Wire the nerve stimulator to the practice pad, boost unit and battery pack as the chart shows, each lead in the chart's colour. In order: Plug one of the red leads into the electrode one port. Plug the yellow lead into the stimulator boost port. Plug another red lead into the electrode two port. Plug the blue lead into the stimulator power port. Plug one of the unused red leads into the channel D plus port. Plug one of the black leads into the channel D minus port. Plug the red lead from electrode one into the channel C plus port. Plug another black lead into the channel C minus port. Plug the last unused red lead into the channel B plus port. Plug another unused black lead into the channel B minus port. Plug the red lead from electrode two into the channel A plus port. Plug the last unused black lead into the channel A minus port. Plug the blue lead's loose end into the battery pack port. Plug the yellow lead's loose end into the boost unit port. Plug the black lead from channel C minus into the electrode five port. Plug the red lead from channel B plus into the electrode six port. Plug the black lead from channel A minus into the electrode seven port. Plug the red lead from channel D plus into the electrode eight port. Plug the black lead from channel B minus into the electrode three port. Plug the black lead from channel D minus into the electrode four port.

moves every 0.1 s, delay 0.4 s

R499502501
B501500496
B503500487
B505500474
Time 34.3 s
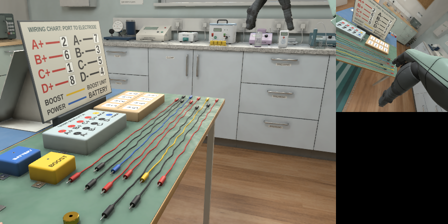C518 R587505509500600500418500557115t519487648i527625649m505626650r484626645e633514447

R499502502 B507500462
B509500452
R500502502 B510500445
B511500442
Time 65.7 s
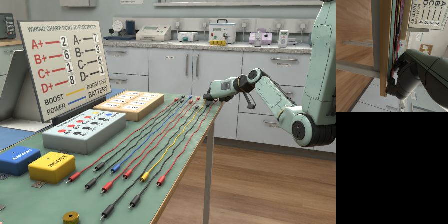C518 R557589579497556583400493501008t521537628i524575631m508552590r487548580e609578453

Rt501502500i501493499
Rt501503500
Rt501504500i501493499
Rt501501500i501496499
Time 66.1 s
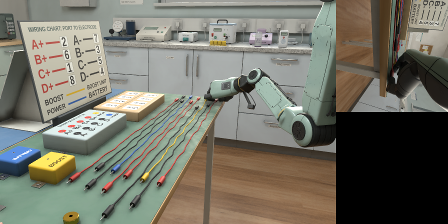C518 R557589579496555583400493501004t521539629i524572632m508552590r487548580e609578453

Rt501505497i501492495m500500498r500500498
Rt502511494i503487492m500499496r500500496
Rt503516491i504482489
Ri503484491m500500496r500500496
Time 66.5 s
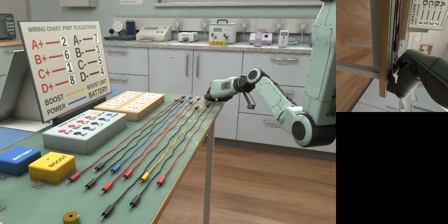C518 R556589579496555583400492501000t522542629i524569632m508552590r487548580e609578453

R501507499500500499500i503483491m500500496r500500497
Rt502516492m500500496r500500497
Rt502516492m500500496r500501497
R501508499499500499500m500500496r500501497
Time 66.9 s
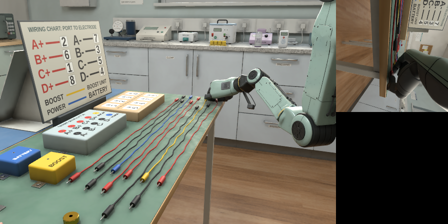C518 R557589579496555583400492501000t522543628i525568630m508552586r487548576e609578453

hold
Rt503516491i502482490m500500497r500501497
hold
Rm500501498r500501498
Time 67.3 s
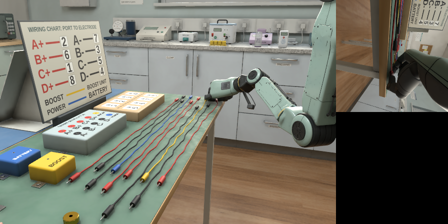C518 R557589579497555583400492501000t522543628i526568631m508552580r487549572e609578453

Rr500501498
R501508499m500502499r500501499
hold
R501506499
R501495496
R499482493
R490464489498501501500t503515491i502485491m500500499
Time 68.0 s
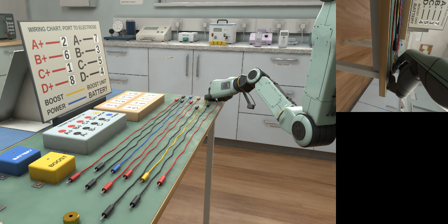C518 R557589579497555583400493501000t522543628i526568631m508554576r487551568e609578453

R479456486495502502500t503511494i501489494r500501499
R469455484491503504500
R461457483486505506500t503513493i503488493
R457460482483507507500t502515492i501486492
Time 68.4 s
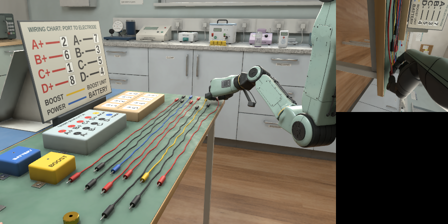C518 R556583577497556583400493501000t522543629i526567631m508554576r487551568e609578454

R454463482482507507500t502516490i501484490
R451469481481507508500t503517490i499484490
R449475480480507509500
R447484480479507509500
